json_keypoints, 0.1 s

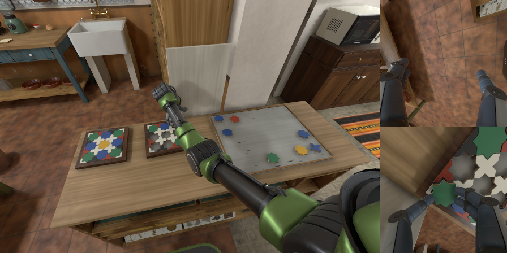R 757 -68 859, -1 1 -100, -73 68 2, 37, tips 0 -27 144, 12 28 146, -12 27 146. L 166 492 650, 13 42 -90, -27 -85 -44, 126, tips 0 75 145, 12 -74 147, -12 -74 146. Base. Head -12 47. Camera 111 -16 1499, 66 -14 -73, -21 -98 0
{"right": {"points": [759.0, -68.8, 979.5, 778.2, -87.4, 859.0, 736.5, -48.2, 859.9], "thumb": [0.0, -26.7, 144.2], "index": [11.5, 28.0, 146.4], "middle": [-11.5, 27.3, 146.3]}, "left": {"points": [149.7, 441.5, 757.6, 145.9, 429.5, 617.7, 185.8, 554.4, 682.1], "thumb": [0.0, 75.0, 145.1], "index": [11.5, -74.1, 146.8], "middle": [-11.5, -73.8, 146.5]}, "base": [0.0, 0.0, 0.000], "head": [-0.210, 0.822]}

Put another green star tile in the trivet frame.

{"right": {"points": [759.5, -69.3, 977.6, 773.2, -82.6, 857.3, 742.4, -53.6, 858.0], "thumb": [0.0, -14.8, 140.4], "index": [11.5, 17.5, 143.9], "middle": [-11.5, 17.8, 143.5]}, "left": {"points": [149.8, 441.5, 757.5, 145.9, 429.5, 617.6, 185.9, 554.4, 682.1], "thumb": [0.0, 75.2, 145.0], "index": [11.5, -73.9, 146.1], "middle": [-11.5, -73.9, 146.2]}}
